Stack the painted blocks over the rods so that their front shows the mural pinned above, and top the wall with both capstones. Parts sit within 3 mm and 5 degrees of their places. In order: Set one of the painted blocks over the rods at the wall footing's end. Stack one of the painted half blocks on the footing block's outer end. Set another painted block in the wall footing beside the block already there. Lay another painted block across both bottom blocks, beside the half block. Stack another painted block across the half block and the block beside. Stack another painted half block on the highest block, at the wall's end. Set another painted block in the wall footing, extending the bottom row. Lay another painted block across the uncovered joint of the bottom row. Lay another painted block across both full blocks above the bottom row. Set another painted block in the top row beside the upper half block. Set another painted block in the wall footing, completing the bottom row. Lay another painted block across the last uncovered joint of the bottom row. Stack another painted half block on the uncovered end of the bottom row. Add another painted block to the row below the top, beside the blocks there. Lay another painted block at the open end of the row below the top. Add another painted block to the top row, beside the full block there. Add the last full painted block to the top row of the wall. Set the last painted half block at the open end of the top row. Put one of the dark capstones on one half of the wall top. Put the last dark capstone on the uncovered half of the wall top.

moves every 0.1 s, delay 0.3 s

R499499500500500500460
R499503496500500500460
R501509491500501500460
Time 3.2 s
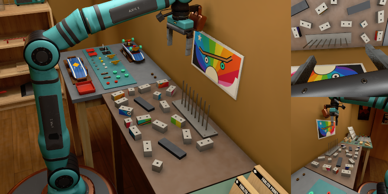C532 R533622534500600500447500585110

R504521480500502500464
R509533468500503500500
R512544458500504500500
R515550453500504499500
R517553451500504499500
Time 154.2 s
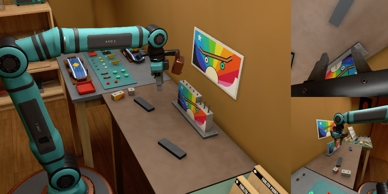C532 R514668539512599498511501599050

R439524529500474504500
R441523530500475504500
R444521531499477504500
R452518529499480504500
R460514526499483503500
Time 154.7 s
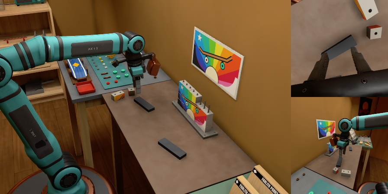C532 R487679551506600501470501595050

R472510519499488503500
R482507513500492502500
R491503507
hold
hold
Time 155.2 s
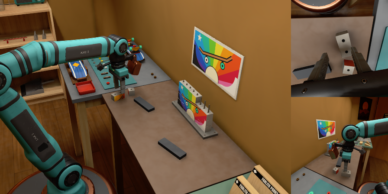C532 R468687563501600500443501582050

R499499500500500500500
hold
R499501500
R499508499
R499517499
R500521499
R499520499
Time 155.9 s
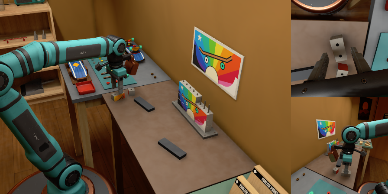C532 R465688565500600500440500580050

R499514499
R499508499
hold
hold
R499499500500500500460
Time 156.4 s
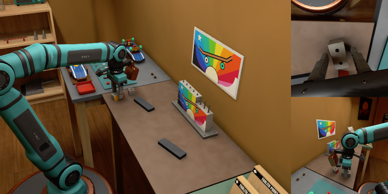C532 R465696565500600500440500580050

R499499500500500500460
R499499499500500500460
R499499499500500500490
R499499499500500500490
R499499500500500500490
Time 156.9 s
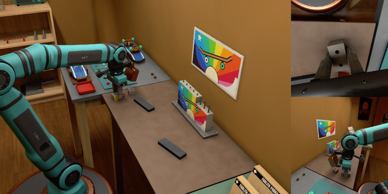C532 R465697565500600500440500580029

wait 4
R502494498500502500500
R506488495500506500500
R518480488500515500500
R530475480500523499500
R541472473500529499500
R547470469500531499500
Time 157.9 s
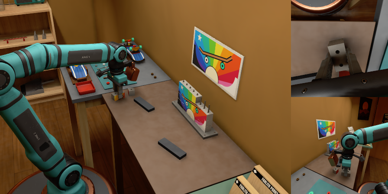C532 R466695564500600500442500582029

R550470466499532500500
R552470466499531500500
R553471465499531500500
R553471465499530499500
R553472465499530499500
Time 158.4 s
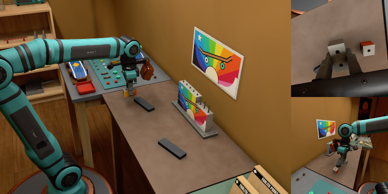C532 R483684554500600501480499598029

R554473465499530499500
R555474465499530500500
R556475465499529500500
R557477464499529500500
R557478464499529499500
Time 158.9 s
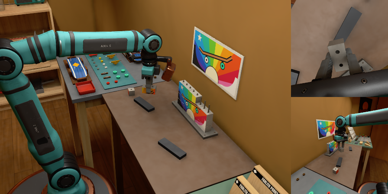C532 R506672539500600501525500597029

R557480465499530499500
R557482466500529499500
R557486467500529500500
R555489468500528500500
R548493473499525500500
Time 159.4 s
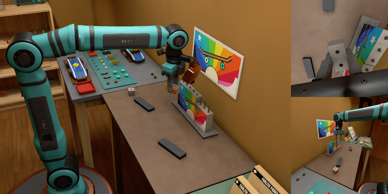C532 R531662524500600500564500577029

R539496478499520500500
R527499485499514500500
R517501491500510499500
R508500496
hold
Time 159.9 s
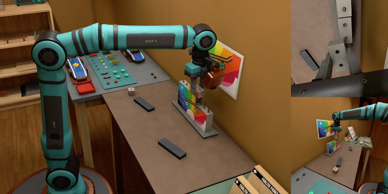C532 R554658511499600500589500546029

hold
R499499500
hold
hold
hold
R498498501
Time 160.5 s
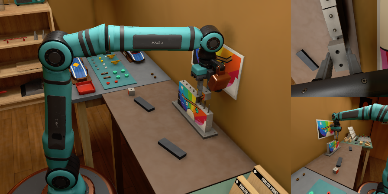C532 R559659508500600500593500538029

hold
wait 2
R498504500
R498510500
R499513500
R499512500
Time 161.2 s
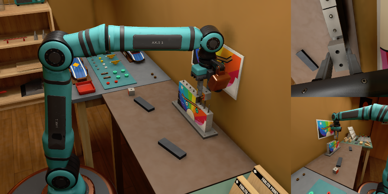C532 R559659508500600500593500538029

R499512500
R498515500
R499517500
R499517500
R499513500
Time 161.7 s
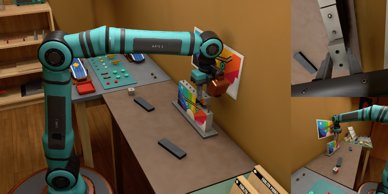C532 R559665508500600500593500538029

R498507501
hold
R498499501500500500521
hold
hold
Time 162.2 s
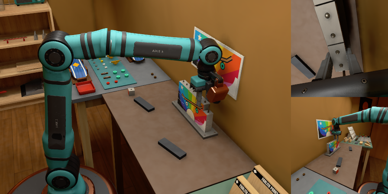C532 R559671508500600500593500538029

hold
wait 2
R499491500
R498481502
R492468513500501500500
R484461527500503500500
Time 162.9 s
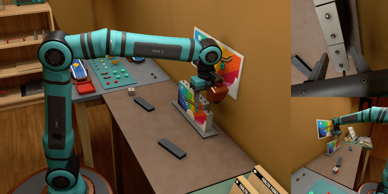C532 R558671508500600500593500538050

R470467541500504500500
R458480548500505500500
R448495549500504500500
R444505548500504500500
R442513546500504500500
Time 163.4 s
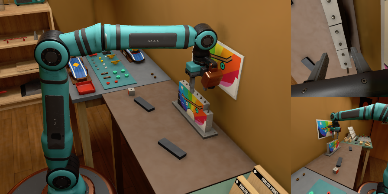C532 R552659518500600500594500534050

R442519544
R442522542501503501500
R442524542501503501500
R443526541501503500500
R443528541501503500500
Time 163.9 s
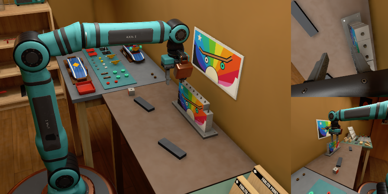C532 R529663538501600499596500529050

R443529541
R444529541500502501500
R446529540500502501500
R449528538
R455525533501502500500
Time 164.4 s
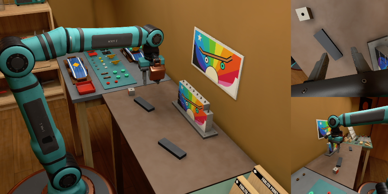C532 R504675557500600500597500525050

R463521528
R474515520
R483511513
R491506507
hold
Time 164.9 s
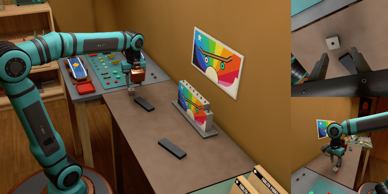C532 R485686572501600499598500522050

hold
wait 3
R500499499
R500499498
hold
hold
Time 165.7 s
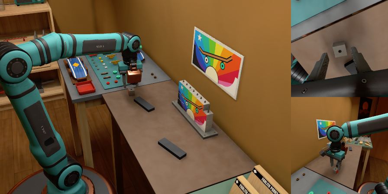C532 R482688574500600500598500522050

hold
R500509500500501500500
R500518499
R500523499
R499520499
R499513500
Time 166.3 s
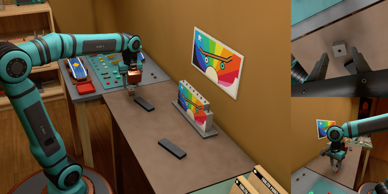C532 R482689574500600500598500522050

R499508499
hold
hold
hold
R499499500500501500460
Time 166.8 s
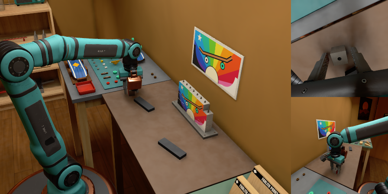C532 R482697574500600500598500521050

R499499500500501500460
R499499500500500500460
R499499499500500500490
R500499499500500500490
R500499499500500500490
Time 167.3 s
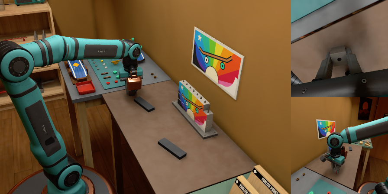C532 R482697574500600500598500520029

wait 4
R502492497
R507485492
R520477480500498500500
R533472468500497500500
R543468458500497500500
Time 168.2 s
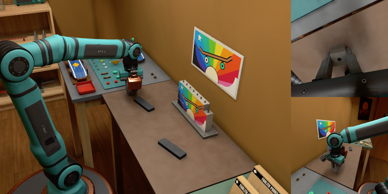C532 R482696573500600500598500521029

R548467454500497500500
R550467452500497499500
R551468451499496499500
R551469450499496499500
R551470449499496499500
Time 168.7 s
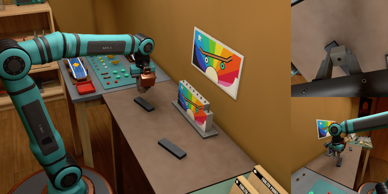C532 R498684559499600501597501525029

R551471449499496500500
R551472449499497500500
R552474449499497500500
R553475448499497499500
R553477448499496499500
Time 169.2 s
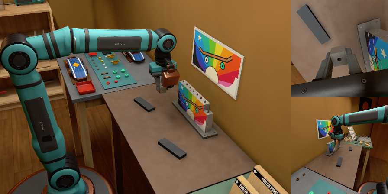C532 R521671537499600501595500531029

R553479448499496499500
R553483449
R552487451500497500500
R547492457
R539497464
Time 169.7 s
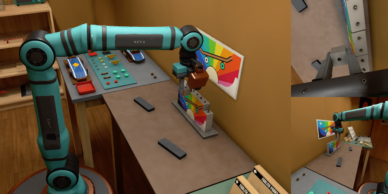C532 R544661515500600500593500536029

R527500475
R517501484
R508500493
R503500497
hold
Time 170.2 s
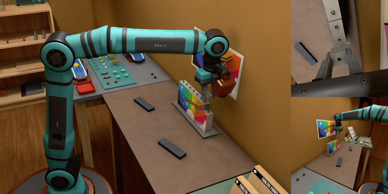C532 R561659499499600501593500538029

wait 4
R498498501
R497498502
hold
R498498501
hold
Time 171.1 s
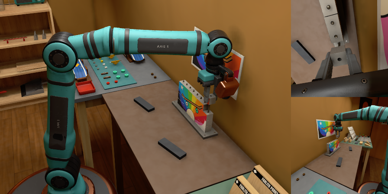C532 R563659497500600500593500538029

hold
R499504500
R499510500
R499513500
R498512500
R498513500499500499500
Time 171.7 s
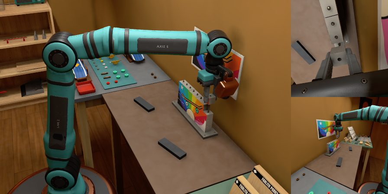C532 R563660498500600500593500538029

R498515500
R499517500
R499517500
R499513500
R498507501
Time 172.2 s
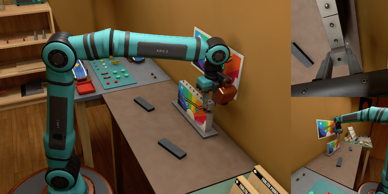C532 R563667498500600499593500538029

hold
R498500501500500500521
hold
hold
hold
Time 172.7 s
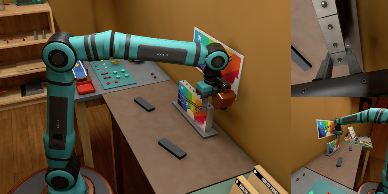C532 R563672498500600499593500538029

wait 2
R499491500500500500506
R499481499
R499465493
R496455485
R483462471500497500500
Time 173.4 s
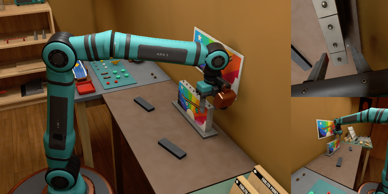C532 R563671498500600499593500538056

R467480460500494500500
R454504457500490500500
R449523462500487500500
R449537469500486500500
R451545474500486500500
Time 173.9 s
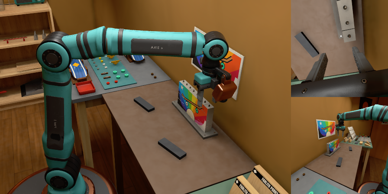C532 R556658487500600500591500542056

R454549479500487500500
R457549483499489500500
R463544488499491500500
R470537491499494500500
R479526494
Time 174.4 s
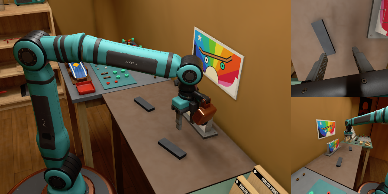C532 R535675474500600501581500559056

R487517497500498500500
R493508499
R496503500500500500500
hold
hold
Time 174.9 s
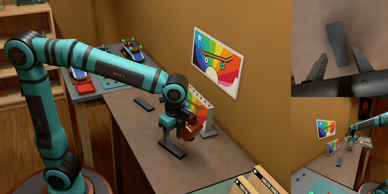C532 R525689471500600500576500565056

R499508500
R499517500
R500522500
R499520500
R499513501
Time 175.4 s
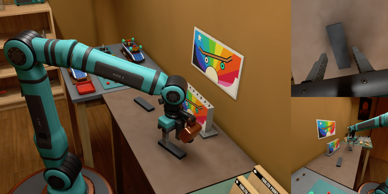C532 R525691471500600500576500565056

R499507501
R499503501
R499501500
hold
R499499500500500500460
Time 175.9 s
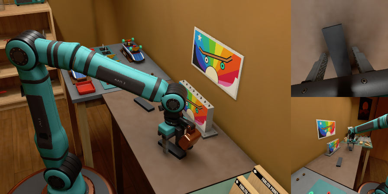C532 R525698471500600500576500565056

R499499500500500500460
R499499500500500500460
R499498500500500500490
R499498500500500500490
R499498500500500500490
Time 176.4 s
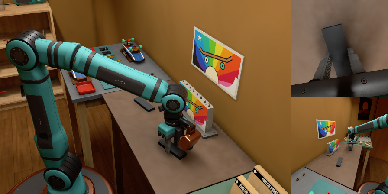C532 R525699471500600500576500565036

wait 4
R500491502
R503481506500501499500
R511465515500503499500
R519452525500505500500
R526444533500507500500
R530443538500508500500
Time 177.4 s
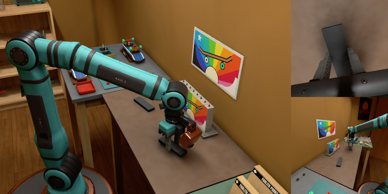C532 R526695472500600500577500564036

R533444541501509500500
R535448544501510500500
R538455546501511500500
R540463547500512500500
R539475543500512500500
